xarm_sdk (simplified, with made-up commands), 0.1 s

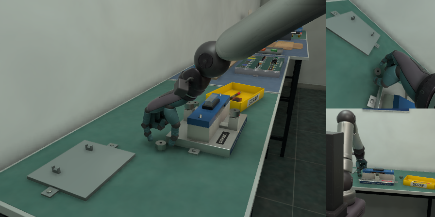R 633 136 30, 0 0 -100, 98 19 0, 27, tips 15 17 124, 15 76 125, 6 44 75, -10 40 66, -22 39 59. Camera 269 613 346, 56 -75 -36, -80 -60 0
arm.set_servo_cartesian([632.9, 136.3, 29.9, 179.9, 0.1, 100.9])
arm.set_gripper_position(242)
arm.move_thumb(15.2, 17.3, 124.5)
arm.move_index(15.3, 75.7, 125.2)
arm.move_middle(6.4, 43.6, 74.6)
arm.move_ring(-9.8, 40.0, 66.4)
arm.move_little(-21.7, 39.0, 59.3)

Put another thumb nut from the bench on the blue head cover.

arm.set_servo_cartesian([632.6, 136.5, 17.2, 179.9, 0.1, 101.0])
arm.set_gripper_position(199)
arm.move_thumb(15.2, 21.2, 124.5)
arm.move_index(15.4, 71.9, 125.2)
arm.move_middle(6.4, 43.6, 74.7)
arm.move_ring(-9.9, 40.0, 66.5)
arm.move_little(-21.5, 39.0, 59.1)
